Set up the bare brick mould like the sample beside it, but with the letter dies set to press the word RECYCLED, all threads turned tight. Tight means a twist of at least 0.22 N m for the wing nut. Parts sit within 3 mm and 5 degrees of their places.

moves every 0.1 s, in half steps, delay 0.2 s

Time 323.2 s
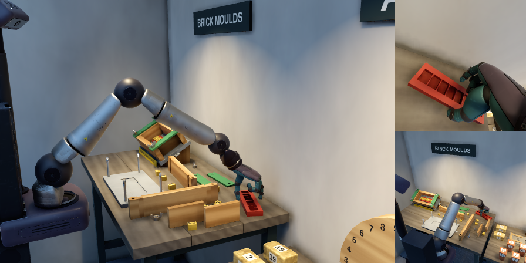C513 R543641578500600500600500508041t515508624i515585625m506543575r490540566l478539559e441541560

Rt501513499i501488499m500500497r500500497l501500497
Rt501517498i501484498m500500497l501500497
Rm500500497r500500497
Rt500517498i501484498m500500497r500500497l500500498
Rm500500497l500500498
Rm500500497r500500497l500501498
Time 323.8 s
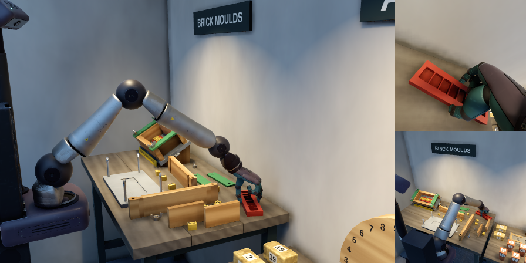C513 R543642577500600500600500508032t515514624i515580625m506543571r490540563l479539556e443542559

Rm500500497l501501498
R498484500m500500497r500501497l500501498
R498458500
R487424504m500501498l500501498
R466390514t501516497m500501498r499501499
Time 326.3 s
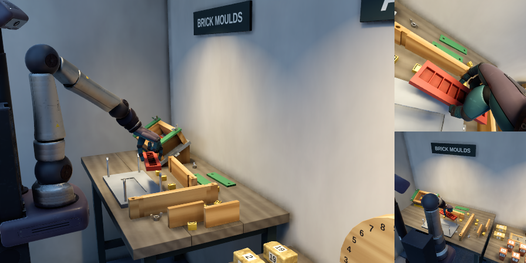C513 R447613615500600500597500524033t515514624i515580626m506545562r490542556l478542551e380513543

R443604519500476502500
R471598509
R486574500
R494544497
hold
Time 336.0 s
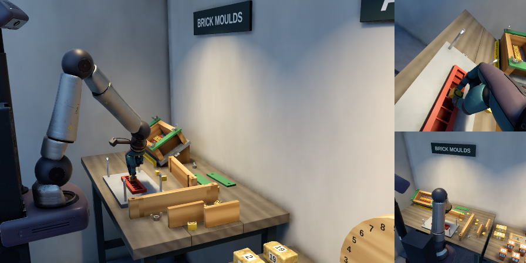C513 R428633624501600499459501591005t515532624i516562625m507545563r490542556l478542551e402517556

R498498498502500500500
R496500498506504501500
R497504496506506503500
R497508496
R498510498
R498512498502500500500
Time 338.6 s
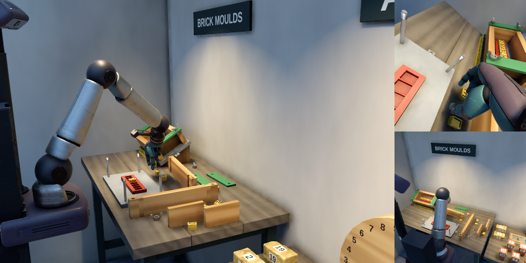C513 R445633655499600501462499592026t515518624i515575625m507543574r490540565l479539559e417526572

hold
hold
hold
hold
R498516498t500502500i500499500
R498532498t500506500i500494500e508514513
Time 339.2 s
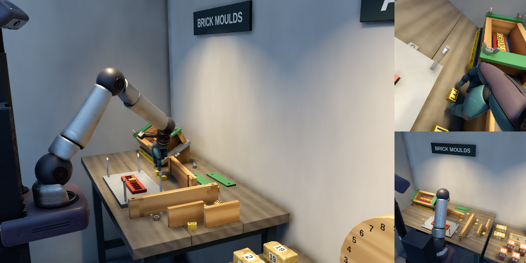C513 R450637663500600500464500593026t515518624i515576625m507543574r490540566l479539559e422533580

R498534498t500512500i501488500
R498522498t500503500i501497500
Rt500508499i501494499m500500498r500500498l500500499
Rt501511497i501490497m500500497r500500497l501500497
Rt501512497i501489497m500500497r500500497
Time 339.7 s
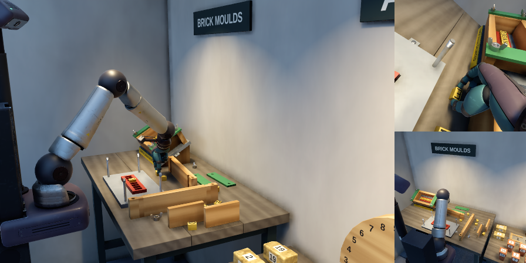C513 R449642664500600500464500593014t515526625i515568625m507543574r490540566l479539559e423535582

Rm500500497r500500497l501501497
Ri501490498m500500497r500500497
Rm500500497r500500497l500500498
Rm500500497r500500497l500500498
hold
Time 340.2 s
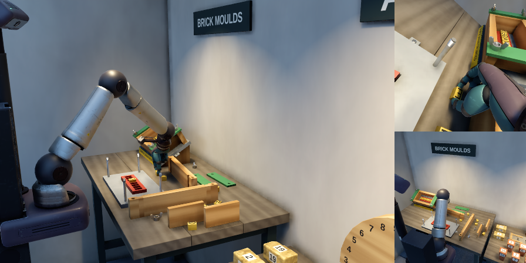C513 R449642663500600500464500593011t515528624i516567625m507543569r490540561l479540555e423535582

R499484496m500500497r500501497l500501498
R497458496500504500500
R490426485500520498500
R479398471500542498500t500509498m500501498r500501499l500501499
R467386454500564500500
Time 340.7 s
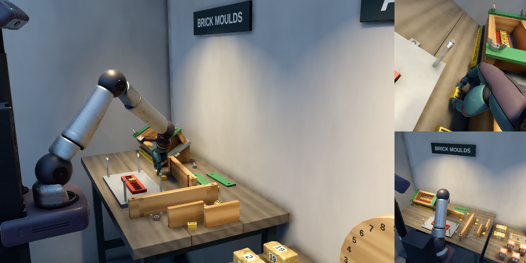C513 R449640663500600500465500594011t515528624i515567625m507543565r490541557l479541552e422534581

R459390443500578500500
R453404436500584500500m500501500r499501499
R451422436500582500500
R453436436500578500500
R457450442502570500500
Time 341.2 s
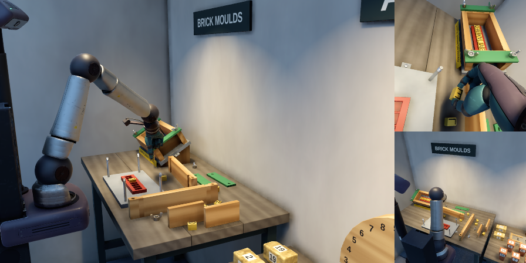C513 R443620655500600499505501600012t515528624i515566625m507545563r490542556l478542551e401520568

R458460447502564500500
R460466451500560500500
R459476453500558500500
R459484453500558500500
R459492455500560500500
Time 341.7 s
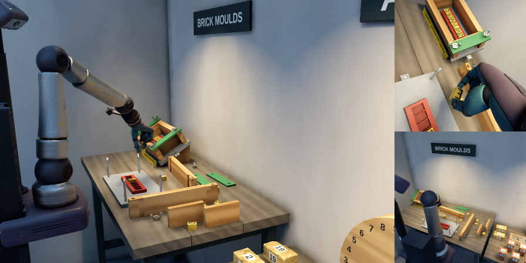C513 R434610644500600500551500586012t515528624i515566625m507545563r490542556l478542551e382514554

R461510459500560500500
R462536465500560498500
R466570478500552498500
R475600489500540498500e484506583
R484610498502526498500
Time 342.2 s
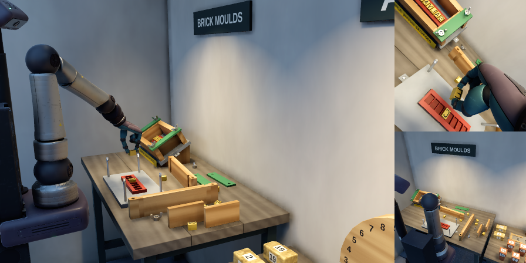C513 R426610635499600499581501559012t515528624i515566625m507545563r490542556l478542551e380513545

R492600499502514500500
R496570498
R500538496
R500514498500502500500
hold
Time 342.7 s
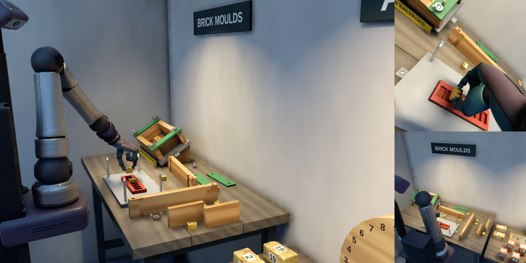C513 R422629634500600500591500542012t515528624i515566625m507545563r490542556l478542551e376515561

hold
hold
R500504498
R500508500502500498500
R502512500
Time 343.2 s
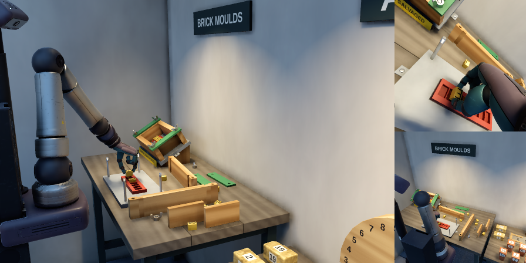C513 R422631634500600500591500542012t515528624i515566625m507545563r490542556l478542551e376516564

R500512502504500499500
R500514500
R500514498
R500514498
R500512498
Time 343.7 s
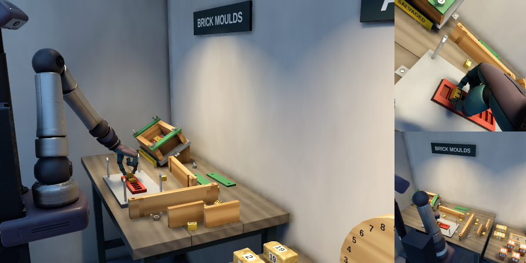C513 R423634635501600501591499542012t515528624i515566625m507545563r490542556l478542551e375516566

R500508498
hold
hold
hold
R500502498t500507498i501492498r500501500
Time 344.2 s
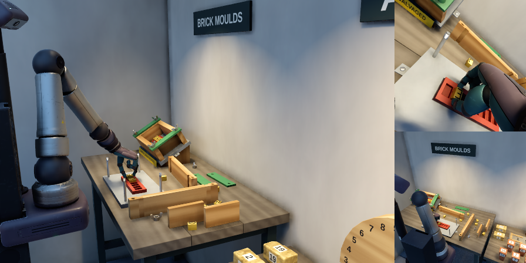C513 R423636635501600502591499542013t515528624i515566625m507545563r490542556l478542551e374517569

Rt500502499i500497499r500501500
R500498498t500499500i500501500r500499500
R500490498r500499500
R502472498t500498500i500503500
R512458501t500494500i500506500m500500501r500500501l500500501
R537456511500502500500t500492500i500507500m500499505r500500503
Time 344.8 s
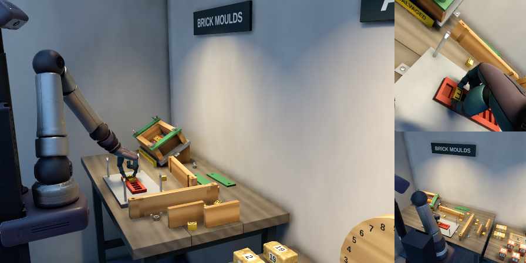C513 R423636635501600502591499542015t515526624i515568625m507545563r490542556l478542551e374517569

R570464521i500505500m500500506r500499503l501498505
R603482531m499500506r500499507l500499503
R626500540i500501500m499500505l501498504
R634516541500502500500m500499505l501498503
R628528538498504500500r500500502l501499503
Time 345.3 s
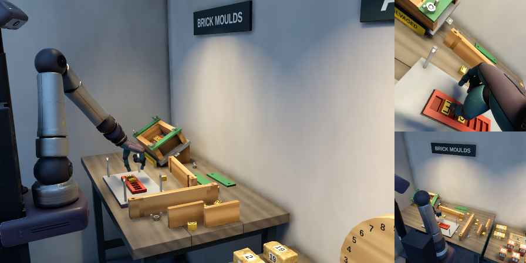C513 R432630638501600501591499541026t514518624i515575625m507545569r490541561l478540555e378516567

R603534529498506500500r500500502
R574534521498506500500
R541524511l500500501
hold
hold
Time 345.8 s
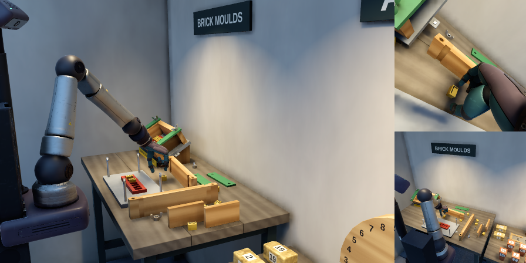C513 R455635645500600500592500538026t514518624i515575625m507544574r490541566l479539559e388523582

hold
hold
R498518498502502500500t501503500i500498500
R498534498t501507499i501493499m500500498r500500498l500501498
R498536498t500510500i500491500m499500500r500499500l500501500
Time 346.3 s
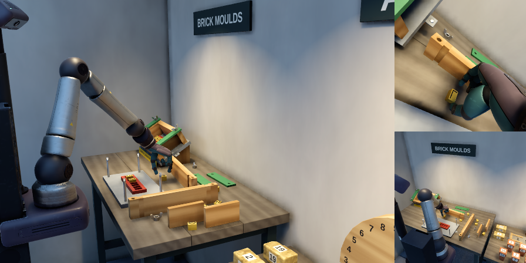C513 R457637646500600500593500538026t514518624i515575625m507544574r490541566l479539559e390524585

R500522498t500502500i500499500
Rt500505499i500496499m500500499r500500499l501500500
Rt500502500i500496500m500500501r500501500l501500501
Ri499498501
Rt500499500i500501500
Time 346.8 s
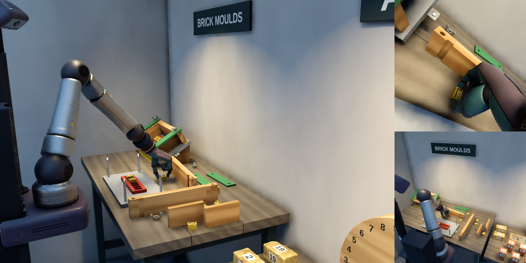C513 R457642646500600500593500537014t515526623i516568624m506544573r490540565l479539559e389527589

Rt501504499i501497499m500500499r500500499l500500499
Rt501508498i501492498m500500497r500500497l500500497
Rt501509498
Rt501510498i501491498m500500497r500500497l501500497
R500484500500496500500m500500497r500500497
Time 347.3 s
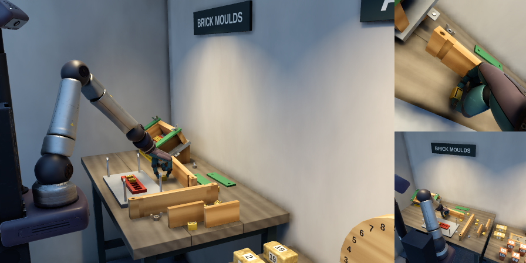C513 R457642646500600500593500537012t515527624i516567625m506543572r490541564l479540558e389527589

R500458502500488500500i501491498m500500497l501501498
R499438506500472502500t500509498m500500497r500500497l500500498
R497430512500450502500m500500497l500500498
R494432513500432500500m500500497r500501497l500500498
R492442513502424500500e574480408
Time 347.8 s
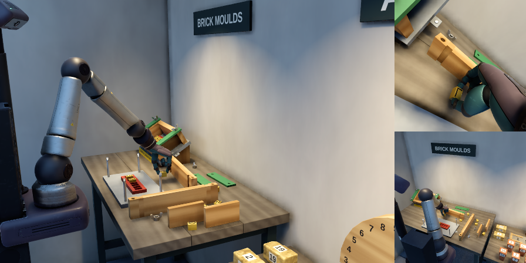C513 R457636647499600500589501545012t515528624i516567625m506544567r490540560l479540554e391524584

R491452511502420498500m500501497r500501498l500501498e577490413
R487462508502418500500e583500417
R485468506502416500500e590510420
R483472504502412500500t501509498m500501499r499501499l500501499
R480474502502408500500
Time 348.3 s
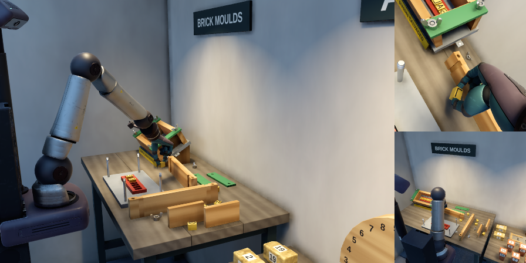C513 R455627650499600499555501584012t515528624i516567625m506544563r490541557l478541551e405520567

R476476497504402500500
R473476493504400502500
R471480488504400502500
R468484484502398502500
R466490480502398502500
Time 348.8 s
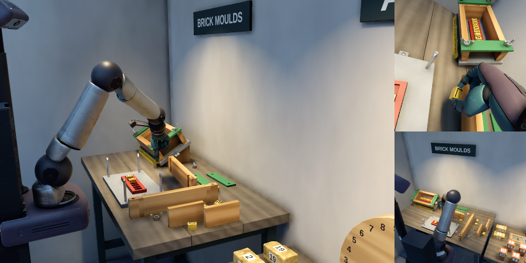C513 R451622650500600499493501600012t515528624i516567625m506545562r490542556l478542551e426527552

R465494476500398502500
R461496473500400502500
R457500469500400500500
R456502466500400500500
R452506462500398502500
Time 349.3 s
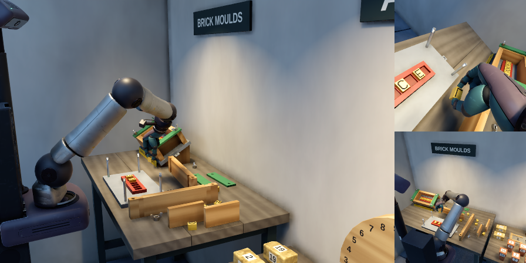C513 R444620646500600499430500572013t515528624i516567625m506545562r490542556l478542551e442540548

R451510458500400502500
R447514455498400502500
R446520451498400500500
R444528449498402500500
R450538450500414500500
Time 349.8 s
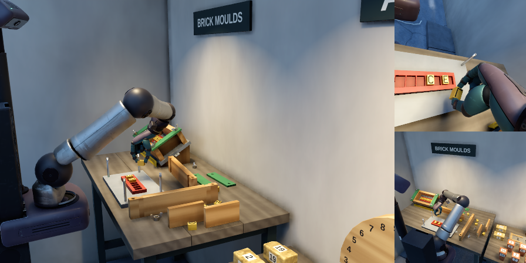C513 R434622638500600500400500510013t515528624i516567625m506545562r490542556l478542551e449548554

R459548457500434500500
R472542468500456500500
R484528482
hold
hold
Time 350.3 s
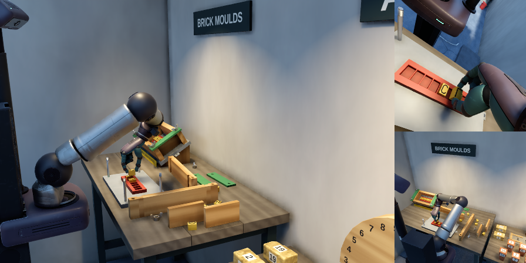C513 R426630630500600500408500460012t515528624i516567625m506545562r490542556l478542551e451553560

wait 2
R498504498
R499508496
R499514496500502502500
R499514496
R499514496
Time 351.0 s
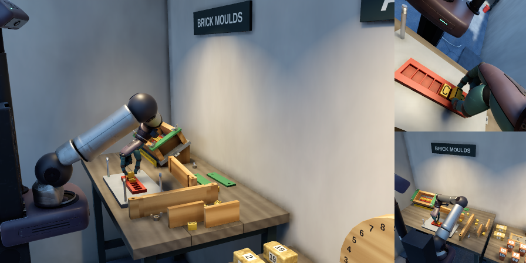C513 R425632630500600500409500458012t515528624i516567625m506545562r490542556l478542551e451554561

R499514496500500500500
R499514496
R498514498
hold
R498504498
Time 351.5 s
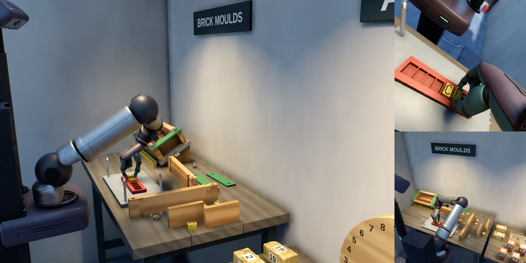C513 R425635629500600499409499459013t515528624i516566625m506545562r490542556l478542551e452555562

hold
hold
R498500498t501507498i501493498r500501500
Rt500502500i500498500
R498498498t500499500i500501500r500499500
R500490496t500497500i500503500r500499500
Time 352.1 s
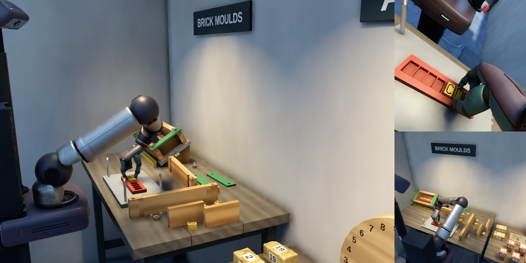C513 R425637629500600499409499459013t515528624i516566625m506545562r490542556l478542551e453556562

R504476497500504500500t500495500i500505500
R515462494500512500500t500498500i500502500m500499503r500499502l500499501
R540456489500530500500t500494500i500505500m500498507r500500504l500499503
R565456482500550500500m500498507r500499503l501498506
R591460477500572500500m500500506r500499506l500499504
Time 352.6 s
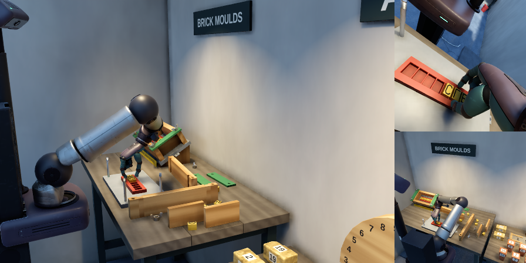C513 R426634629500600499408499461019t515523624i515571625m506545563r490541557l478542551e452554561

R608464471500584500500i499502500m500500505l500500502
R619468470500592500500t500499500r500500504l500500502
R623470469500596498500i500501500m500500502r500500502
R623474469500596498500r500500502
R623476469500596498500l501500502e481482427
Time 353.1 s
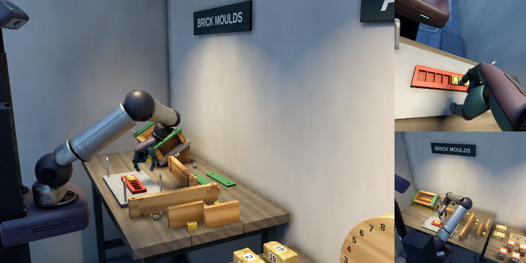C513 R443626625499600499400499506026t515519624i515576625m506543573r490540564l478540556e451549546

R623480469502596500500
R623484469502596500500
R623488469500596498500l500499501
R620492470500596498500
R620496470500596498500
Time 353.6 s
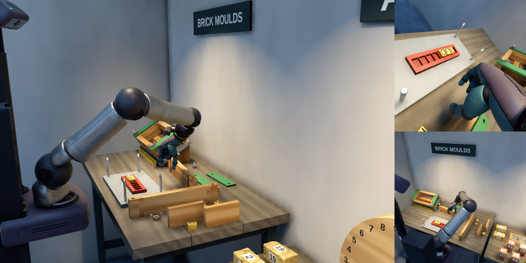C513 R468622619499600500426500567026t515518624i515576625m506543574r490540566l479540559e447546532

R620502470500596498500
R623510469500596498500
R622522471500596498500
R616542472500592498500
R606560475500584498500
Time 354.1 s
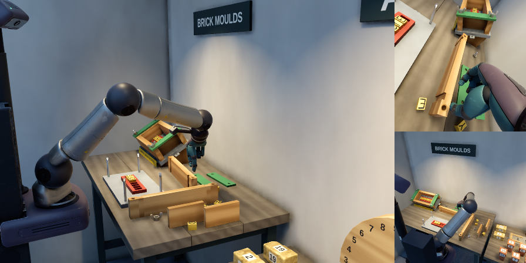C513 R493622613499600500484500599026t515518624i515576625m506543574r490540566l478539560e442541528

R579570481500564498500
R548570488500540498500
R521552494500520498500
hold
hold
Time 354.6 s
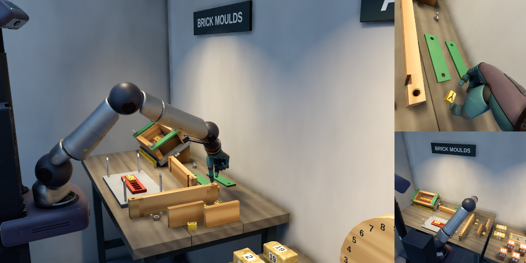C513 R513633609499600500537500593026t515518624i515576625m506543574r490540566l478539560e444542533

hold
R498500500
hold
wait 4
R496518503t500502500i500497500
R495534505t501507499i501493499m500500498r500500498l501501498
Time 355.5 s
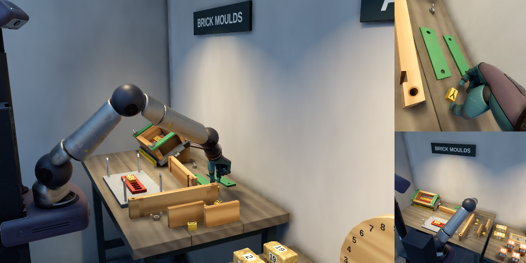C513 R514637609500600500540500592026t515518624i515576625m506543574r490540566l478539560e445543533

R493536505t500510500i500491500m500500501r500501500l501500500
R496522501t500501500i500499500m500500501r500500501
R498508500t500504500i500496500m500500499r500500499l500500499
Rt500502500i499497500m500500501r500500501l499500500
Rm500500501l500500501
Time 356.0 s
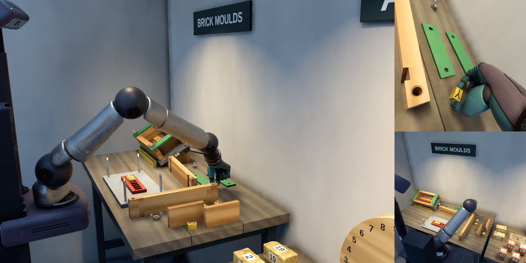C513 R513642609500600500540500592017t515525624i516570625m506543574r490540566l479539560e447545534

R498500500t500498500i500501500r500500501l500500501
Rt500503499i501497499m500500499r500500499l501500500
Rt500508498i501492498m500500497r500500497l501500497
Rt501511498i501489498
Rm500500497r500500497l501500497
R496482500500498500500m500500497r500500497l501500497
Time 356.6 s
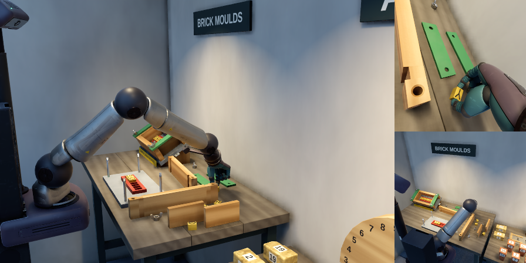C513 R513642609500600500540500592013t515527623i516567625m506543573r490540565l479539559e447545534

R492456499500494500500m500500497r500500497
R475426503500480498500m500500497r500500497l500500498
R449400504500458498500i501490497m500500497r500500497l500500498
R421396506500436500500
R400404510500418500500m500500497r500501498l500501498
